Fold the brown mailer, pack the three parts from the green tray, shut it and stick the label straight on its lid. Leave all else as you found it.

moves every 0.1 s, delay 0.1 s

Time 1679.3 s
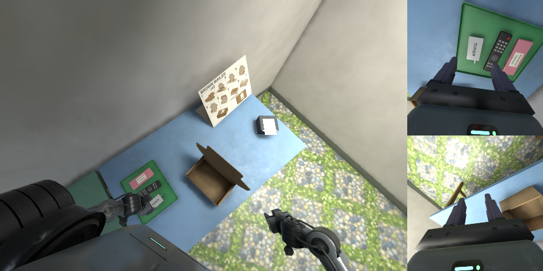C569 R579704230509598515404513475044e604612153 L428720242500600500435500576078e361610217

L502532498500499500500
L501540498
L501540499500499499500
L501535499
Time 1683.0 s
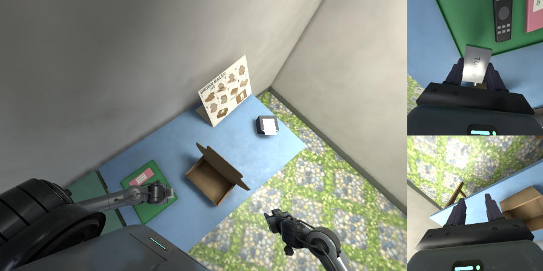C569 R579704230509598515404513475044e604612153 L450728253500600500490500599049e373628231

L540493523499533500500
L540493523499533500500
L545493526500533500500
L549493529500531500500
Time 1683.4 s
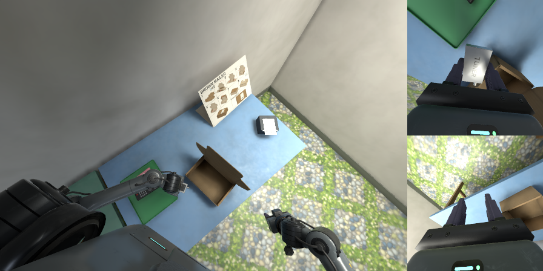C569 R579704230509598515404513475044e604612153 L468725264500600500540500591049e388639237

L553494530500523500500
L553496529500515500500
L551501529500508500500
L546508527
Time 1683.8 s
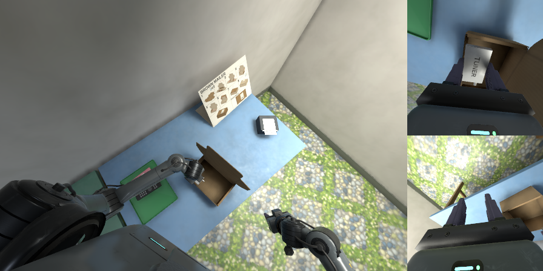C569 R579704230509598515404513475044e604612153 L491723277500600500567500574049e413649243

L531522518
L514535508
L502542502
L499542500
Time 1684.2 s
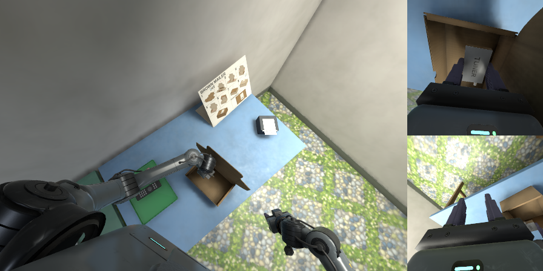C569 R579704230509598515404513475044e604612153 L503734284499600500568501573049e426650257

L498537500
L498531500
L498520500
L499511500500500500510
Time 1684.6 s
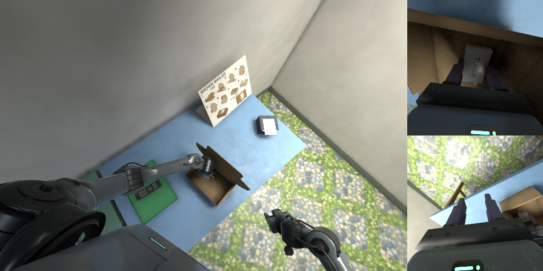C569 R579704230509598515404513475044e604612153 L503749284500600500568500574049e430648264

hold
L500501500
hold
hold
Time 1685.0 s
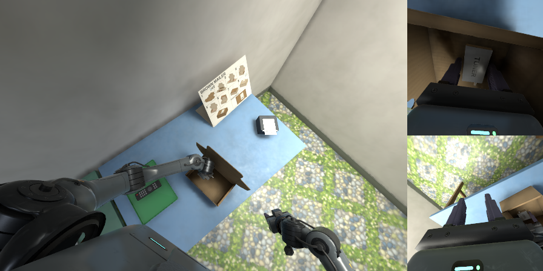C569 R579704230509598515404513475044e604612153 L503751284500600500568500574059e431648264

hold
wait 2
L500488499
L499475499
L499461499
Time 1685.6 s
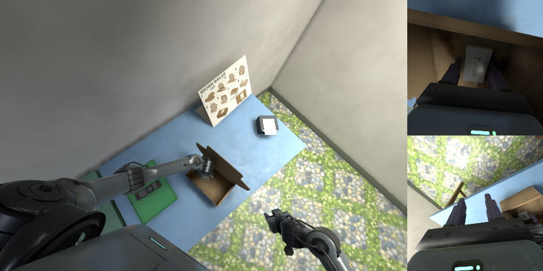C569 R579704230509598515404513475044e604612153 L503749284500600500568500574059e430648264

L498451498
L489450496
L477456493
L459475488500499500500
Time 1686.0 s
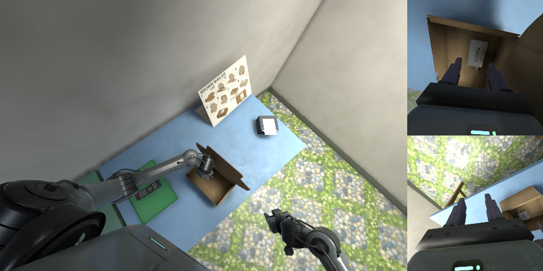C569 R579704230509598515404513475044e604612153 L500729283500600500568500574059e423650256

L445493485500497501506e456495467
L438501484500490501500
L439503483500483500500
L441504483500476500500
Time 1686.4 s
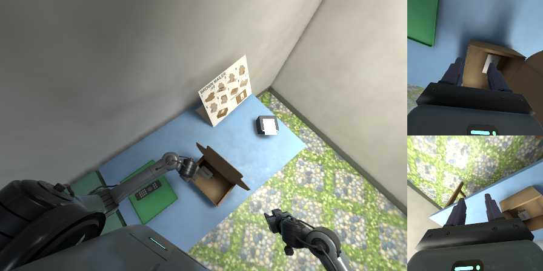C569 R579704230509598515404512475044e604612153 L479723277500600500562500578059e406648241

L443505483500471500500
L445506483500468500500
L446506485500467500500
L447506485500467500500
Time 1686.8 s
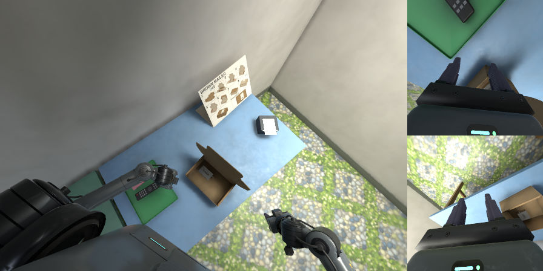C569 R579704230509598515404512475044e604612153 L453725269500600500524500597065e383636232

L447505484500467500500e478471464
L447505484500467500500e485472461
L449505485500468500500e490474465
L458504488500474501500
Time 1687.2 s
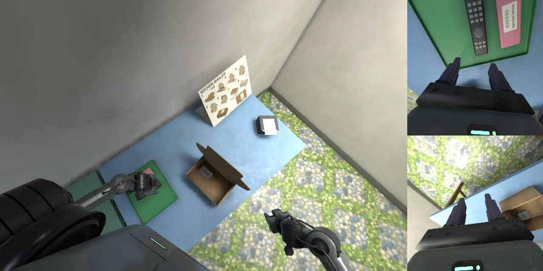C569 R579704230509598515404512475044e604612153 L430727262500600500473500596065e372623217

L471503491500481501500
L486502496501490500500
L496501499
hold
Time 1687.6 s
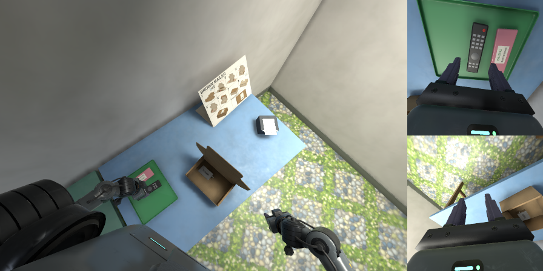C569 R579704230509598515404513475044e604612153 L416729258500600500446500584065e371617208

hold
L500500500
hold
L500500501
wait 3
L500509500
